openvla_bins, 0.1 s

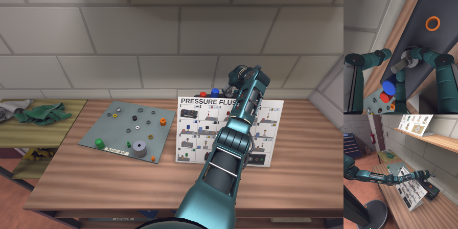R 300 -133 778, 1 24 97, -1 97 -24, 40, tips 0 -28 152, 25 14 153, -25 14 153. Base. Camera 651, 0 -71 -70

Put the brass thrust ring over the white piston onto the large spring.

128 118 118 128 128 128 70 128 128 128 128 128 128 128 128 128 128 128 128
